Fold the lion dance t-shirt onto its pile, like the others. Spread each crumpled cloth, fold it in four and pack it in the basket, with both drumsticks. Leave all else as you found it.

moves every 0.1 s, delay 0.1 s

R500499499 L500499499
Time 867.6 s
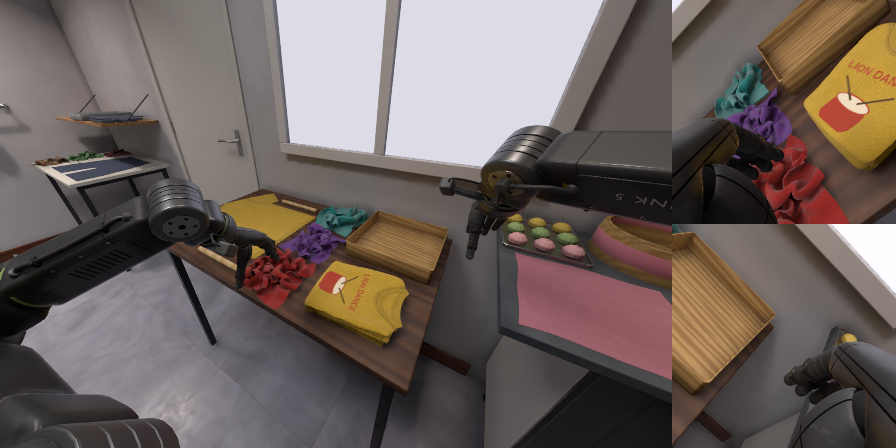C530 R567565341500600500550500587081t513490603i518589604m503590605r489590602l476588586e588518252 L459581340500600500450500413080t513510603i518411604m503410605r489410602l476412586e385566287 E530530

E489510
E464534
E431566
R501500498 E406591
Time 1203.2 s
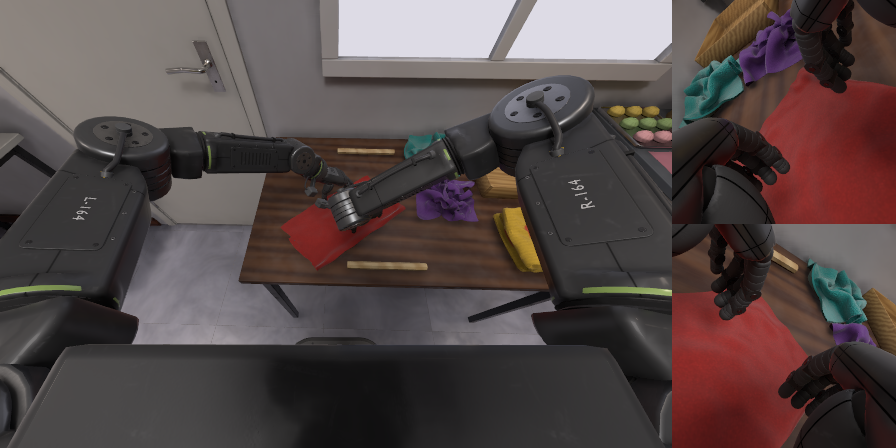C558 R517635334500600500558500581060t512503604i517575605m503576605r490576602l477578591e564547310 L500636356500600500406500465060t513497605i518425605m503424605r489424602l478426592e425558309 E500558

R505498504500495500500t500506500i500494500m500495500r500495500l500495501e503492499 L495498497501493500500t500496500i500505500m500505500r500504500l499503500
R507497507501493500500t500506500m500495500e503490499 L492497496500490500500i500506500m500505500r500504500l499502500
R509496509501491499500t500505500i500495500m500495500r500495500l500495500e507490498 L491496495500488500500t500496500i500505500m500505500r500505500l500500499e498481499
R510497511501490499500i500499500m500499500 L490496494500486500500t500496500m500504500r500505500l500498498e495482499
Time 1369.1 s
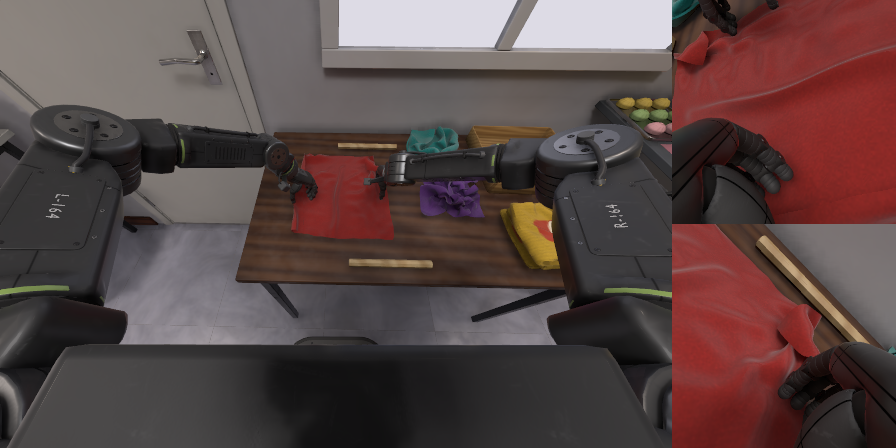C558 R536642370500600500499500600058t512504604i517575605m503575605r490575602l477576591e584558304 L474640357479597488415476454044t513489605i518432605m503433606r489432602l477430591e418553307 E500558

L486501499
Rm501501502 L481501498
L479501498
L478501498
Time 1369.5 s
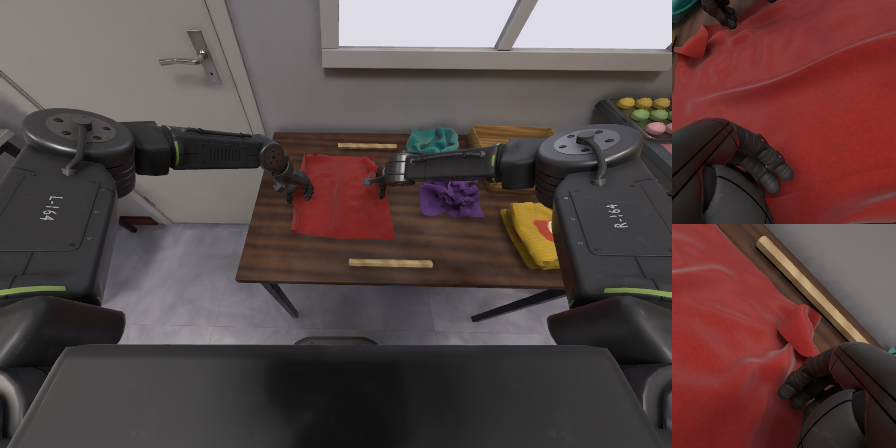C558 R536642370500600500499500600058t512504604i517575605m503574605r490575602l477576591e584558304 L470640357479597488415476454044t513489605i518432605m503433606r489432602l477430591e416553306 E500558

L478501499
L477501499
Rm500502500 L477501499
L477502498
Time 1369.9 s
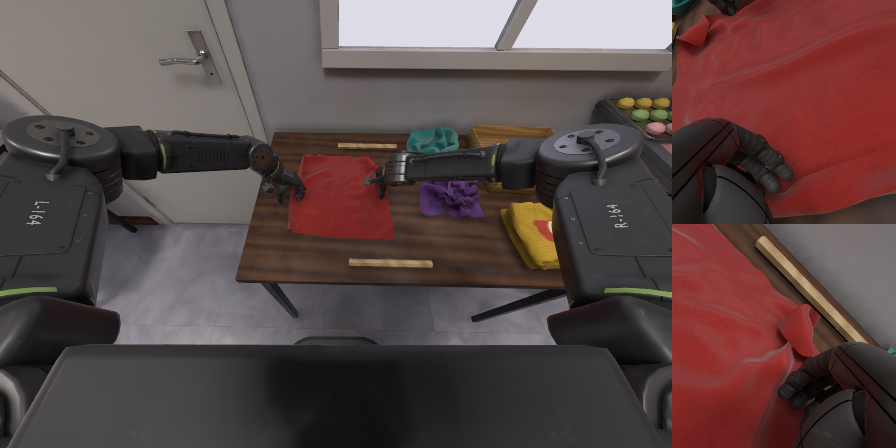C558 R536642370500600500499500600058t512504604i517575605m504574606r490575602l477576591e584558304 L463641357479597489414476454044t513489605i518432605m503433606r489432602l477430591e412554304 E500558

L477501498
L478499499m501499500
L478498499
L478497500
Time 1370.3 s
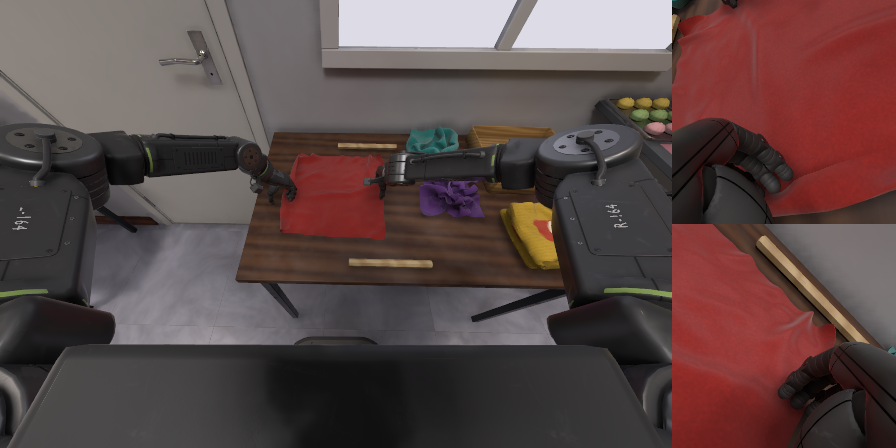C558 R535642370500600500499500600058t512504604i517574605m503575605r490575602l477576591e584558304 L457640357479597489414476454044t513489605i518432605m504432605r489432602l477430591e407555302 E500558

L479497499
L484497499
Lm499500500
hold
